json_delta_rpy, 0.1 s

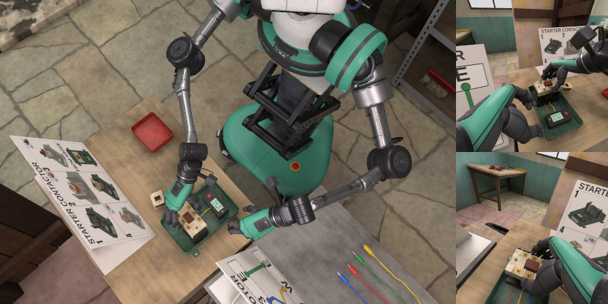R 670 116 903, 5 40 -92, 99 -13 0, 50, tips 15 17 124, 21 81 125, 4 82 125, -13 82 122, -28 87 110. L 574 226 943, -8 -57 -82, -99 13 1, 36, tips 15 -22 124, 24 -72 125, 7 -72 125, -10 -40 66, -22 -39 60. Base. Camera 851 459 2217, -29 -28 -92, -68 74 -1

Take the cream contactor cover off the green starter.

{"right": {"position": {"x": 0.1, "y": 0.1, "z": 3.6}, "grip": 0.36, "thumb": {"thumb_x": -1.0, "thumb_y": -4.3, "thumb_z": 2.6}, "index": {"index_x": 0.5, "index_y": 2.4, "index_z": 0.5}, "middle": {"middle_x": 0.4, "middle_y": 1.4, "middle_z": 0.1}}}
